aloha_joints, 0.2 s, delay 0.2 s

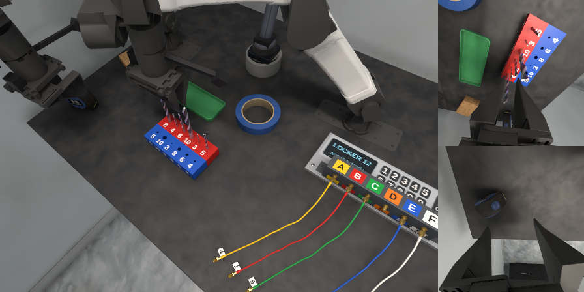R joints 3 26 73 82 92 -4, 399 -294 118, -2 -4 -100, -12 99 -3, 75. L joints 54 40 49 86 87 -30, 312 -30 127, 0 -10 -99, 100 9 -1, 20. Camera 557 279 575, -39 -34 -85, -57 82 -7
[0.949, 0.691, 0.855, 1.509, 1.513, -0.531, 0.27, 0.044, 0.455, 1.282, 1.425, 1.606, -0.074, 1.00]

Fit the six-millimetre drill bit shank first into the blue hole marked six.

[0.922, 0.690, 0.987, 1.407, 1.494, -0.564, 0.27, 0.044, 0.455, 1.282, 1.425, 1.606, -0.074, 1.00]
